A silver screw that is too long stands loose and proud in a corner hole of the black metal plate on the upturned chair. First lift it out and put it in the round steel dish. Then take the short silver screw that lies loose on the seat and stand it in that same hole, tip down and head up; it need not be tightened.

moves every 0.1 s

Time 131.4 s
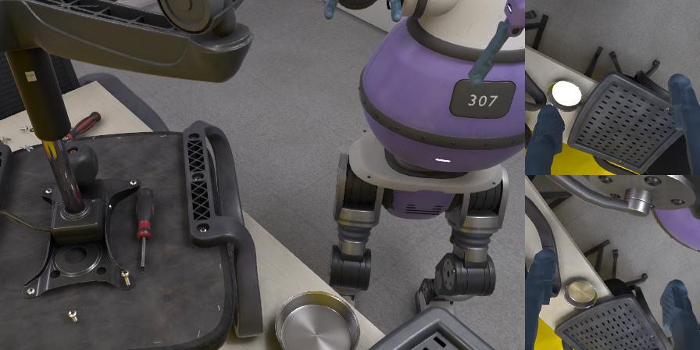C545 R542615464500600500600500495100e474566506 L591612412500600500600500496100e670558426

hold
R500502500 L500502500
R500508500e500508500 L500508500e500508500
R500515500e500516500 L500515500e500516500
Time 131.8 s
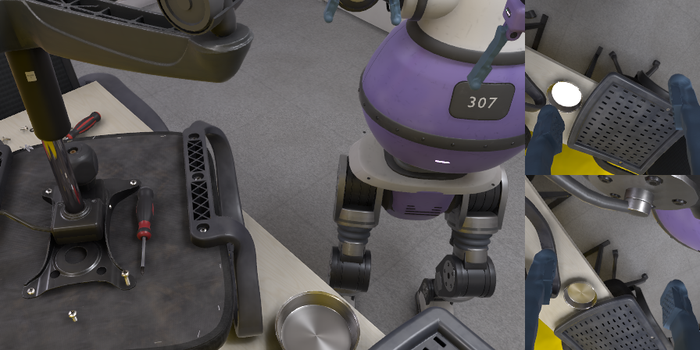C545 R542618464500600500600500495100e474567506 L591615412500600500600500496100e670560425

R500521500e500521500 L500521500e500521500
R500525500e499522499 L500525500e500522499
R500525500e499522499 L500525500e500522499
R500523500e500521500 L500523500e500521499
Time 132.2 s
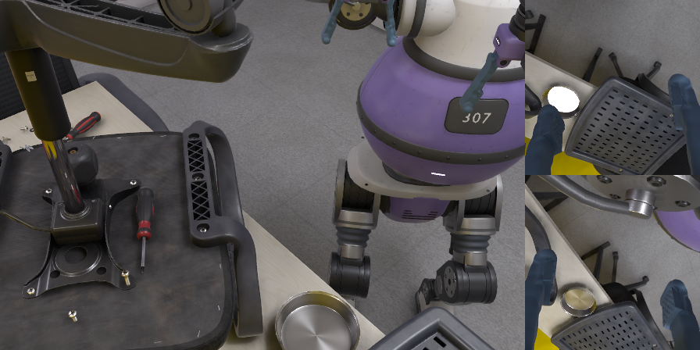C545 R542628464500600500600500495100e474577506 L591625412500600500600500496100e670569425

R500520500e500521501 L500521500e500521500
R500520500e500521500 L500520500e500521500
R500521500e500521500 L500520500e500521500
R500521500e500521500 L500521500e500521500
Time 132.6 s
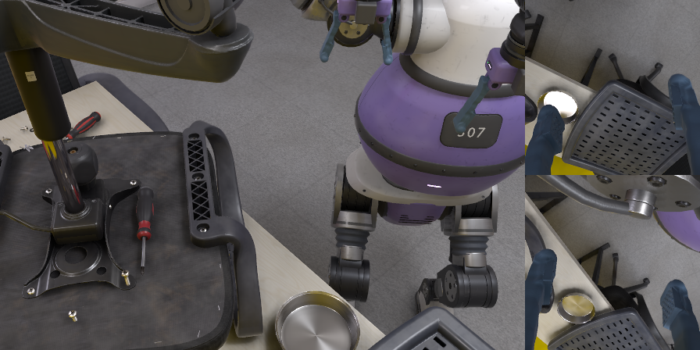C545 R542636464500600500600500495100e474586506 L591634412500600500600500496100e670579425

R500520500e500520500 L500520500e500521500
R500518500e500520500 L500518500e500520500
R500514500e501519501 L500514500e500518502
R500508500e501512501 L500508500e500511502
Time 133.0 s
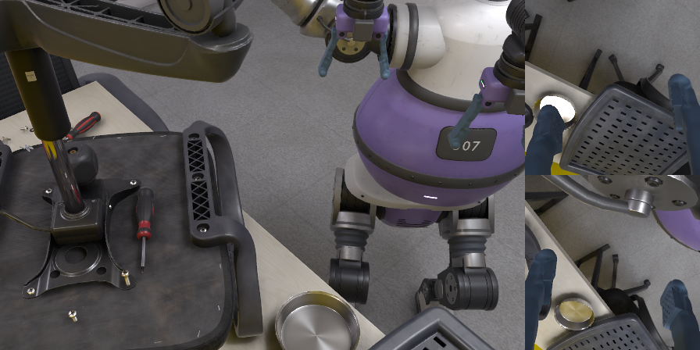C545 R542645464500600500600500495100e474595506 L591642412500600500600500496100e670587425

hold
R500500500
hold
hold
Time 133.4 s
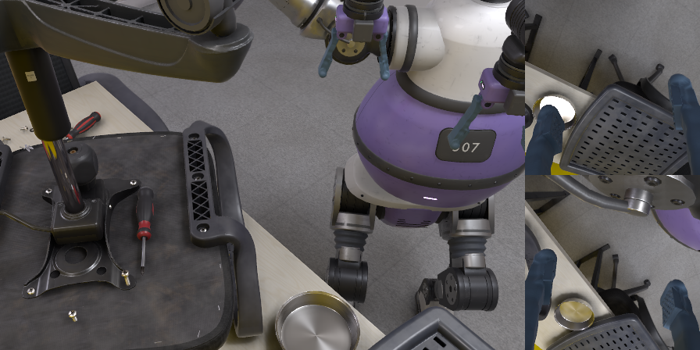C545 R542645464500600500600500495100e474596506 L591642412500600500600500496100e670588426

R499501499500500500460
R495502495499501500460
R489503490499503501460
R480505481498505501460
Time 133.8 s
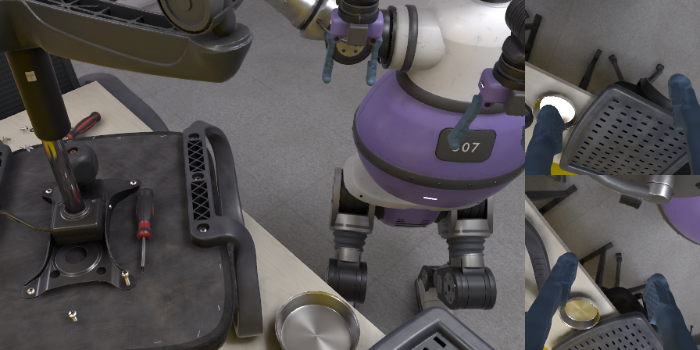C545 R540645462499600499600500493065e473598505 L591642412500600500600500496100e670588426

R472507472496507502461
R465509466495508503500
R462510463495509503500
R460510462495509503500
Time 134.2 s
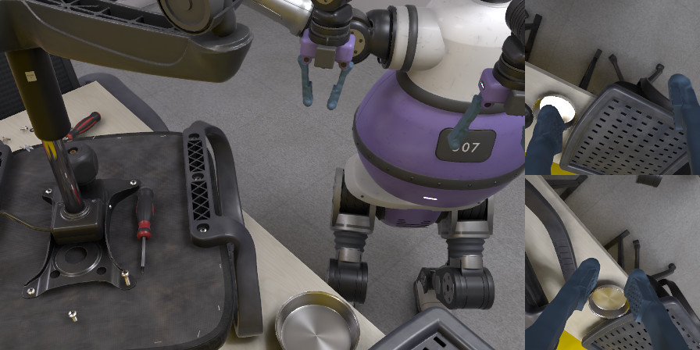C545 R524650445496600493598502479026e467608501 L591642412500600500600500496100e670588426

R460510461494509503500
R460509461494509504500
R460509462494509504500
R461510462494509504500
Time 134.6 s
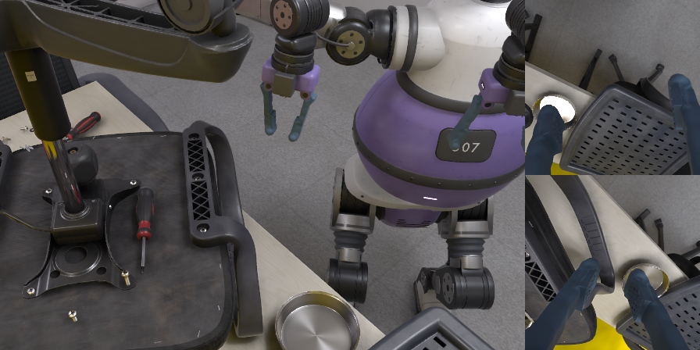C545 R507654428491599486594504466026e464616498 L591642412500600500600500496100e670588426

R461510462494509503500
R460509462494509503500
R460508461494509504500
R460507461494509504500
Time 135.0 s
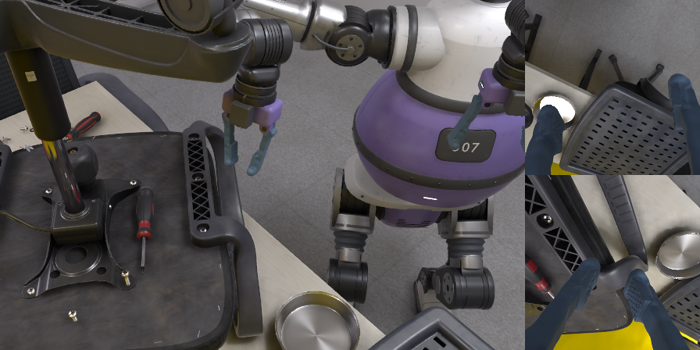C545 R490658411484597480588505453026e464616494 L591642412500600500600500496100e670588426

R460506461494509503500
R460506461494510503500
R460505461494509503500
R460504461494509503500
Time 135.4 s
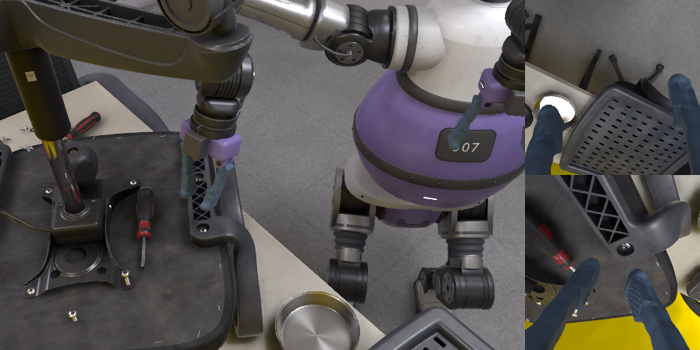C545 R472660394478594476581504441026e466609487 L591642412500600500600500496100e670588426

R460503461494509504500
R460502461494509504500
R461501461494509503500
R463500463494508503500
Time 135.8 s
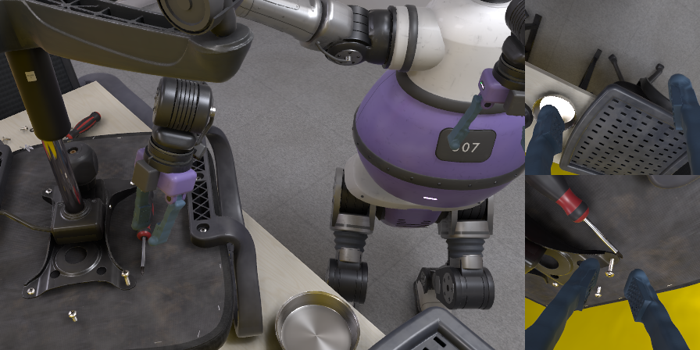C545 R455661377470591473571502430026e471605474 L591642412500600500600500496100e670588426

R467500467494507503500
R477499476496505502500
R487499486497503501500
R494499492
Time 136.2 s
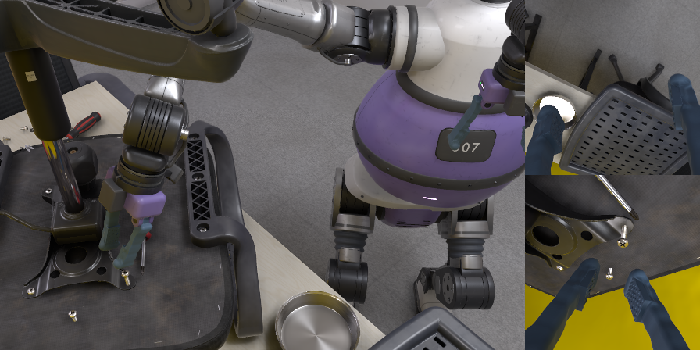C545 R447661369467589470566500425026e475605464 L591642412500600500600500496100e670588426

hold
hold
R500499499
hold
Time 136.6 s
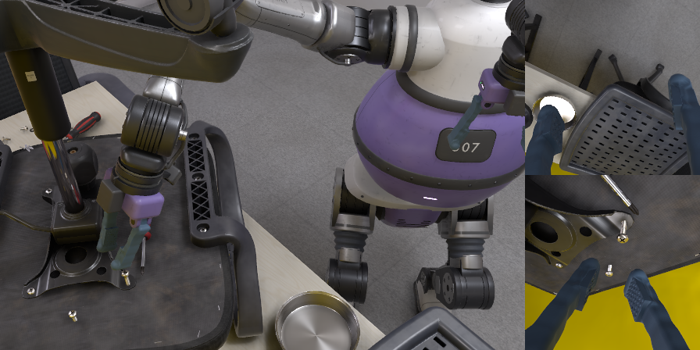C545 R446661368466589470566500425026e475605463 L591642412500600500600500496100e670588426

R500500500
R500501500
R500504500
R501509500
R502516500
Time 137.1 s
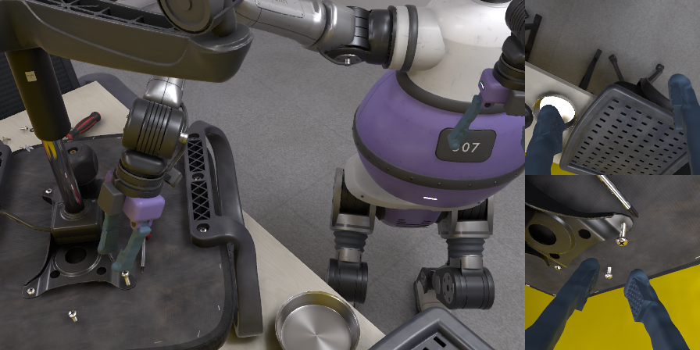C545 R446663368466589470566500425026e475605463 L591642412500600500600500496100e670588426

R503520500
R503519500
R502516500
R501513500
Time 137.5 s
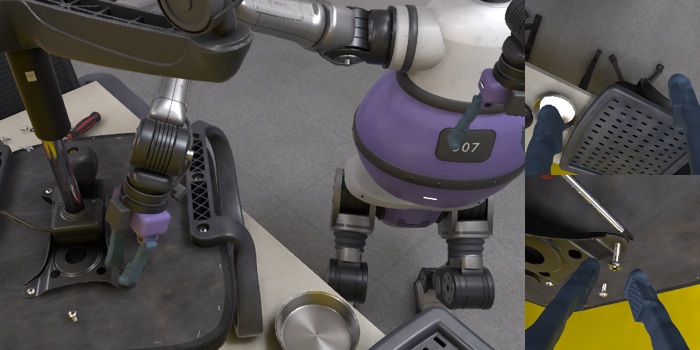C545 R448670368466589470566500425026e474607463 L591642412500600500600500496100e670588426

R500509500
hold
hold
R500500500500500500474
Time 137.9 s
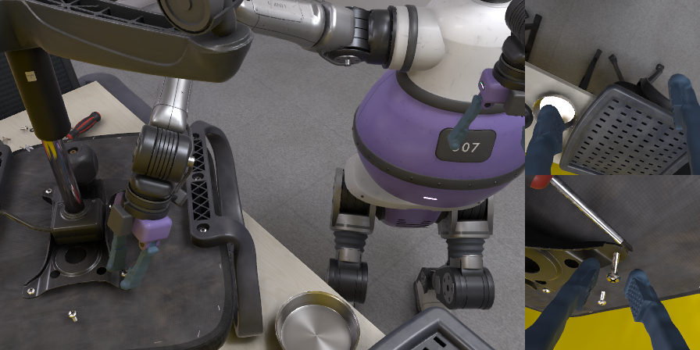C545 R448673368466589470566500425026e474608462 L591642412500600500600500496100e670588426

hold
hold
hold
hold
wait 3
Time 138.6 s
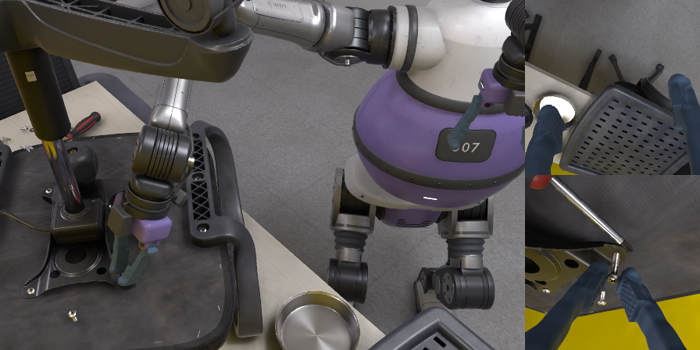C545 R448673368466589470566500425011e474608462 L591642412500600500600500496100e670588426

R500494500e499501502
R500487500e500499502
R502475500e502494503
R507467500
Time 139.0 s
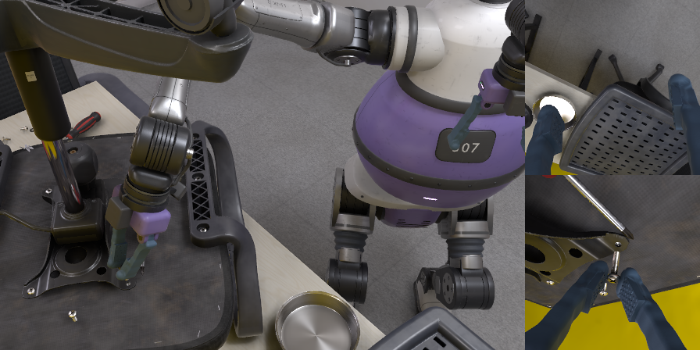C545 R448668368466589470566500425011e474607463 L591642412500600500600500496100e670588426

R525473500
R543485500
R551494500
R553499500
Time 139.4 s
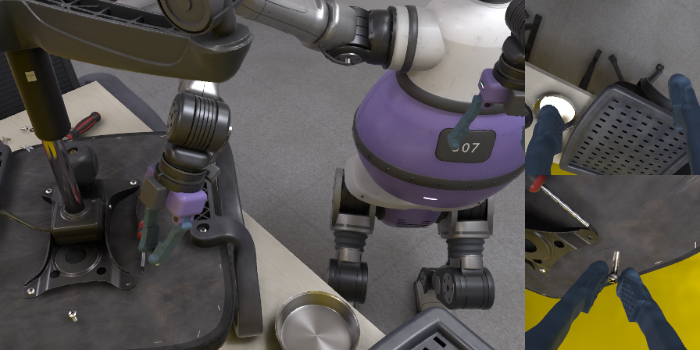C545 R464660368466589470566500425011e478600464 L591642412500600500600500496100e670588426

R554501501
R554500501
R554500501e514489490
R554501501e510497487
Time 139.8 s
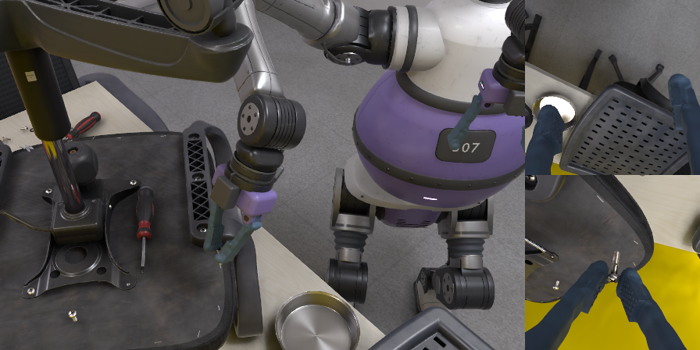C545 R488660369466589470566500425011e484593461 L591642412500600500600500496100e670588426

R553504501e507503484
R552509501e505509480
R548519500e506511477
R542530500e510510476
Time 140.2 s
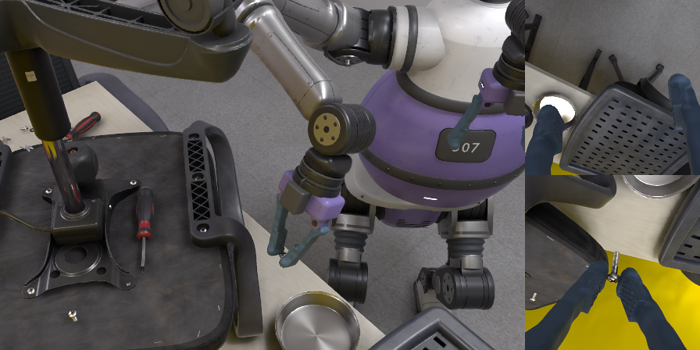C545 R511664370466589470566500425011e488596452 L591642412500600500600500496100e670588426

R532540501e506517476
R523547502e504521477
R515551501e505519479
R510552501e507519480
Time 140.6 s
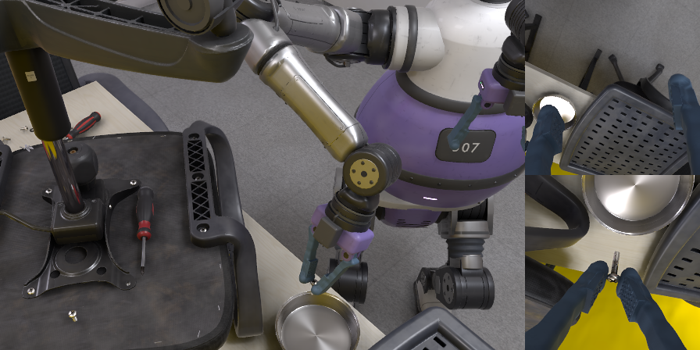C545 R522684371466589470566500425011e491604442 L591642412500600500600500496100e670588426

R508550501e507519481
R506544501e507518483
R504531501e505514488
R503519501
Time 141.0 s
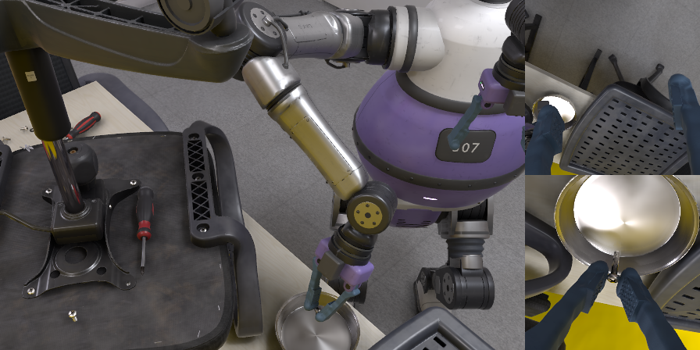C545 R524703371466589470566500425011e494611434 L591642412500600500600500496100e670588426

R501509500
hold
hold
R500499500
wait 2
